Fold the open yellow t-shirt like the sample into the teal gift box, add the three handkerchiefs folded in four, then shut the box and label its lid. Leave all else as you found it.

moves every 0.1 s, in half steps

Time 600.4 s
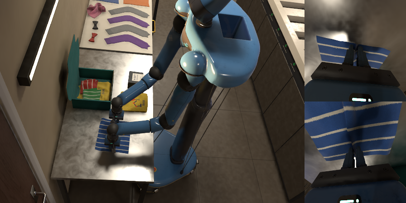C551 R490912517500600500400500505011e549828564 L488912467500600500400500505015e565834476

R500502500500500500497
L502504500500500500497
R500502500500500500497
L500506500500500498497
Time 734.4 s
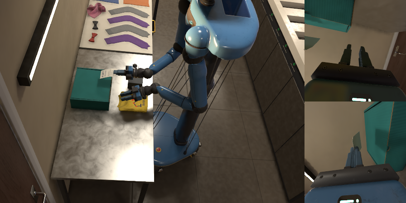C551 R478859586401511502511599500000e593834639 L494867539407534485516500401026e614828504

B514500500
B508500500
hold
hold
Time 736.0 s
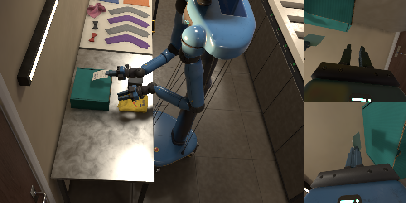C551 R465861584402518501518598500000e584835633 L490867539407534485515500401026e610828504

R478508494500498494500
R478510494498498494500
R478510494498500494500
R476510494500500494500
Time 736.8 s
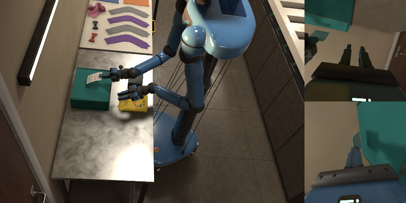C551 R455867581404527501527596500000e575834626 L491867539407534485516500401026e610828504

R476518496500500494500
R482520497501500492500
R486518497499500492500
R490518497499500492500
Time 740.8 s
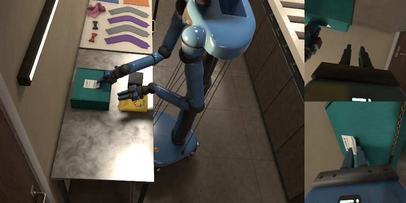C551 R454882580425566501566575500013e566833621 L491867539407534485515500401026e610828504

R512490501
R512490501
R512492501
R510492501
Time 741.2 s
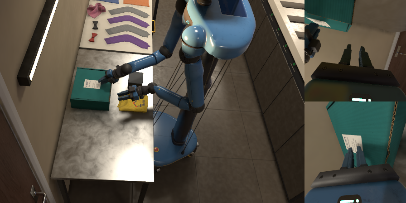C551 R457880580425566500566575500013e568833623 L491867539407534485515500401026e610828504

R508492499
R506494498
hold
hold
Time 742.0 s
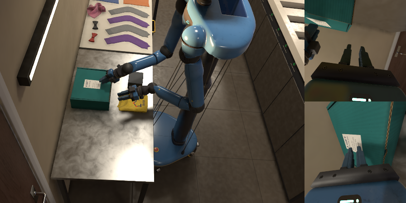C551 R458879580425567501567575500012e569833623 L491866539407534485515500401026e610828504

R498498500499500488500
R494498500499500482497
R492498499500500476500
R494498500500500474500
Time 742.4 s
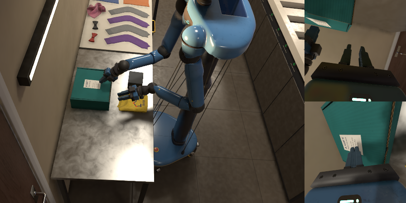C551 R457878580436577500577564500001e564832621 L491866539407534485516500401026e610828504

R496500500500500474500
R494502500500500472500
R494500500500500472500
R494502500500500474500
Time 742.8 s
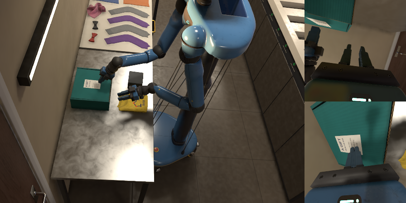C551 R456879580453588500588547500001e555829617 L491866539407534485516500401026e610828504

R492506501500500474500
R490506499498500474500
R490506499498500474500
R492508499500500472500
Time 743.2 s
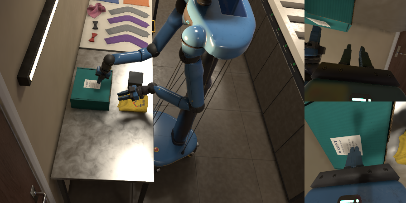C551 R454881580471596500596529500001e545825614 L491867539407534485516500401026e610828504

R494510502500500472500
R494514502500500476500
R496516500500500478500
R500516500499500482500
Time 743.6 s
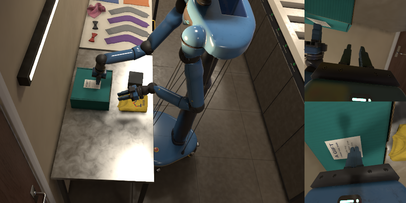C551 R453884580490599500599510500001e533818611 L490867539407534485516500401026e610828504

R500514500501500488500
R502508500
R500502500
hold
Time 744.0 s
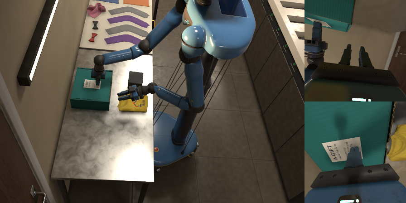C551 R453886580493600500600507500001e530815610 L490867539407534485515500401026e610828504

hold
hold
R502502500
R502506500
R500506500
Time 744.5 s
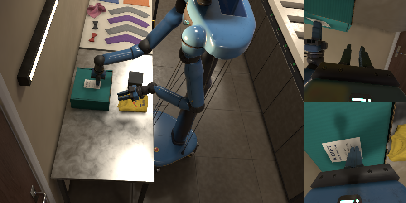C551 R453886580493600500600507500001e530815610 L490867539407534485515500401026e610828504

R500506500
R500506500
R500506500
R500508500
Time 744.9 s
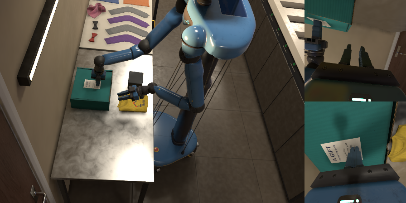C551 R453887580493600500600507500001e529815610 L491866539407534485515500401026e610828504

R500508500
R500510500500500500497
hold
hold
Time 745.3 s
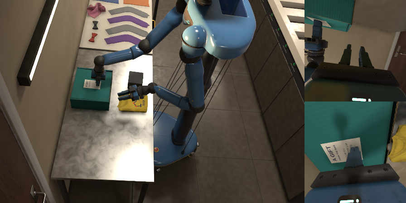C551 R453888580493600500600507500000e529814610 L491866539407534485515500401026e610828504

hold
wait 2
R498504500
R498500500
R498492500
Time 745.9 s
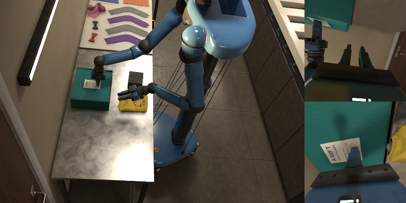C551 R453887580493600500600507500000e529815610 L491867539407534485516500401026e610828504

R498486500
R496486500
R492490499
R486492501
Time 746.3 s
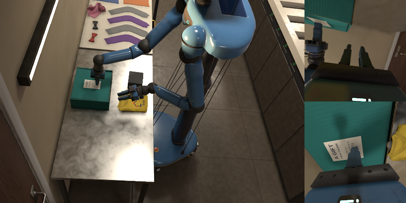C551 R451885580493600500600507500000e529814610 L491866539407534485516500401026e610828504

R482494501
R482496501
R482498501
R482502501
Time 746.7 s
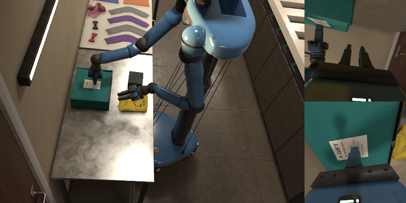C551 R447885580493600500600507500000e525811609 L490867539407534485516500401026e610828504

R482504501
R484504501
R486506501
R492510501
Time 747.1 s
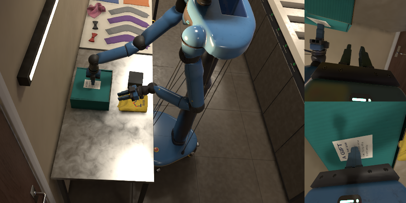C551 R444886580493600500600507500000e520806608 L491866539407534485516500401026e610828504

R496510500
R500512500
R500510500
R500508500
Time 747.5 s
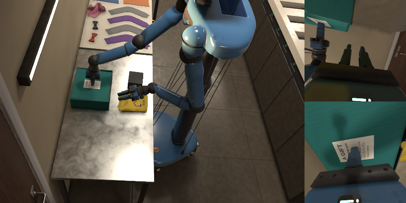C551 R444887580493600500600507500000e518804607 L491866539407534485515500401026e610828504

hold
hold
R500504500
R500500500
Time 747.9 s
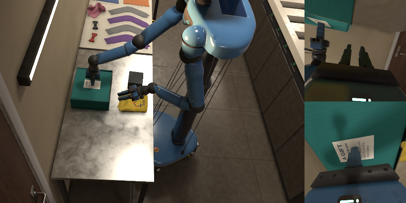C551 R444887580493600500600507500000e518804607 L491866539407534485515500401026e610828504

R500492500
R498486500
R494486500500500506500
R488488501499500512500
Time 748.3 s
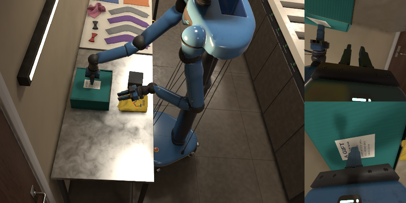C551 R442885580490600500600510500000e520806607 L490867539407534485516500401026e610828504

R484490501499500514500
R480492500501500514500
R478496500501500514500
R478498500501500514500
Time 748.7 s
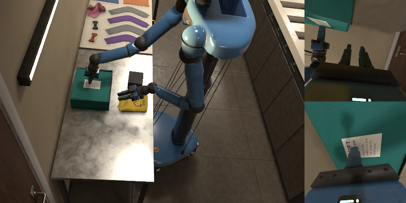C551 R438883580480598500598520500000e522808608 L491866539407534485515500401026e610828504

R476500500499500512500
R478502500499500512500
R482504501501500512500
R488508501501500510500
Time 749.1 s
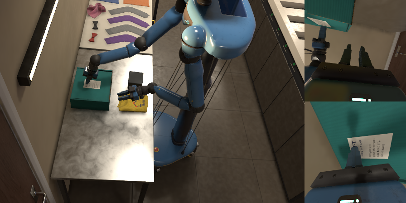C551 R433884580471596500596529500000e523808608 L490867539407534485515500401026e610828504

R492510501500500506500
R496514500
R498512500
R500510500
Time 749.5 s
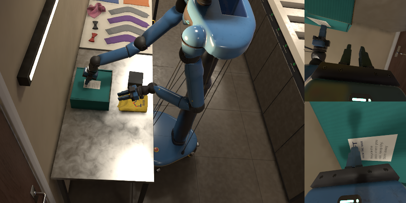C551 R432886580469595500595531500000e522807608 L491866539407534485515500401026e610828504

hold
hold
hold
hold
R502504500
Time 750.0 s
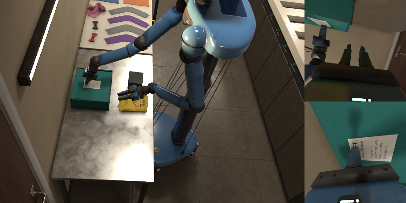C551 R432886580469595500595531500000e522807608 L491866539407534485515500401026e610828504

R502496500
R504484500
R504474502
R504474500
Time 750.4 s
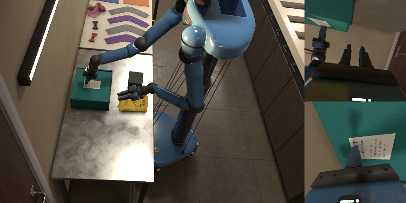C551 R433883580470595500595530500000e523809609 L490867539407534485515500401026e610828504

R504482500
R502490500
hold
hold
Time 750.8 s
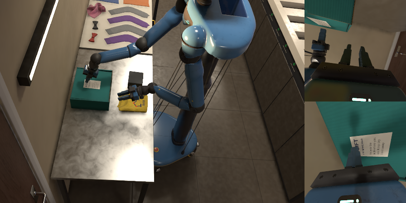C551 R433881580470595500595530500000e524810609 L491866539407534485515500401026e610828504

hold
R508494505500500504540
R517484511499500508500
R527478516501502510500
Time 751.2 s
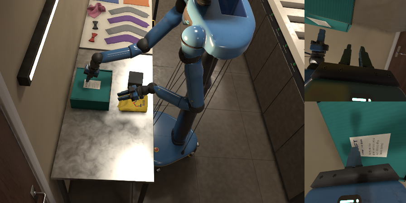C551 R435879581467594500594533500000e528814610 L490867539407534485515500401026e610828504

R535472521501502512500
R538470523501500514500
R536470523501500514500
R536472523501500514500
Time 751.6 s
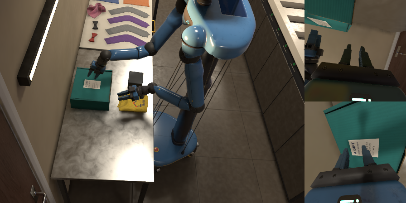C551 R443873586458591501591542499040e542824615 L491866539407534485515500401026e610828504

R538474523501500514500
R540478523501500514500
R541478521499500514500
R540480523499502514500
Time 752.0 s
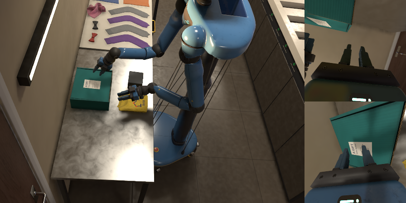C551 R451867591448585500585552499040e555830621 L490867539407534485515500401026e610828504

R540484523501502514500
R541486521501500512500
R541488521501500512500
R540488523501500510500
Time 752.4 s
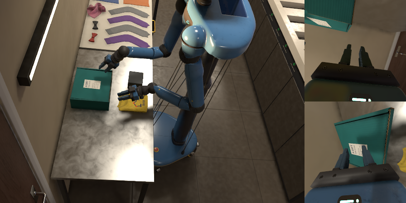C551 R460864596440580501580560499040e568833626 L491866539407534485515500401026e610828504

R542488523499500510500
R542488523499500510500
R544490523501500510500
R544490523501500510500
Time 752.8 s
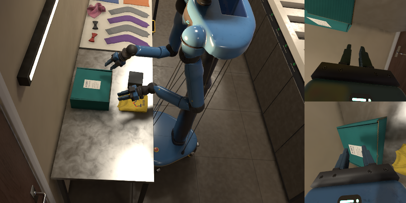C551 R470861601434575501575566499040e581835631 L490867539407534485515500401026e610828504

R544490523501500510500
R544490523499500510500
R545492521499500510500
R546494524501500510500
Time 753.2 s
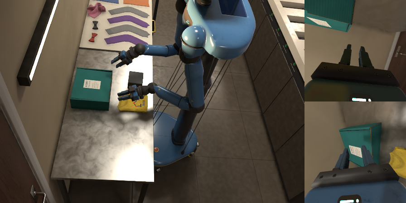C551 R480859606428570501570572499040e594834637 L491867539407534485515500401026e610828504

R546494524501500510500
R546494524501500510500
R547496522499500510500
R539496517499500508500
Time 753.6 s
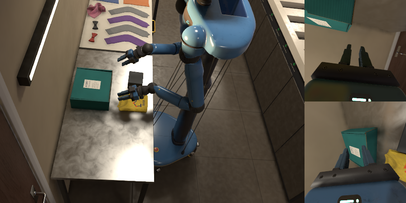C551 R490858612423564501564577499040e608830643 L491866539407534485515500401026e610828504

R527498512500500506500
R514500507
hold
R498500500
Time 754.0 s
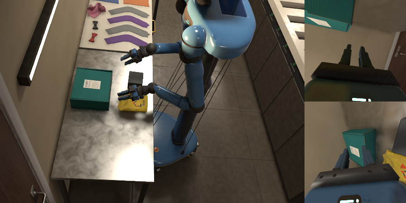C551 R494858613421562501562579499040e613828645 L491866539407534485515500401026e610828504

hold
hold
hold
R502500500
R502502500
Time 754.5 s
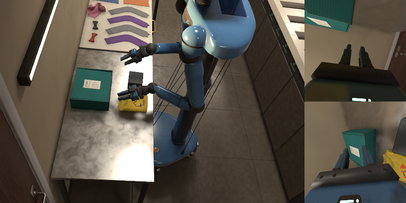C551 R494858613421562501562579499040e613828645 L491866539407534485515500401026e610828504

hold
hold
hold
hold
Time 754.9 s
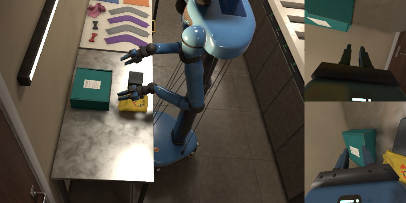C551 R494858613421562501562579499040e613828645 L490867539407534485515500401026e610828504

hold
hold
hold
hold
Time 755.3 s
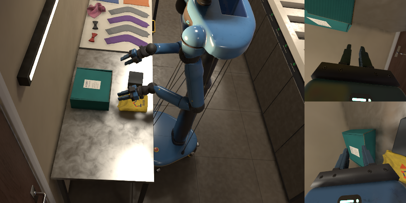C551 R494858613421562501562579499040e613828645 L491866539407534485515500401026e610828504

hold
hold
hold
hold
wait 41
done
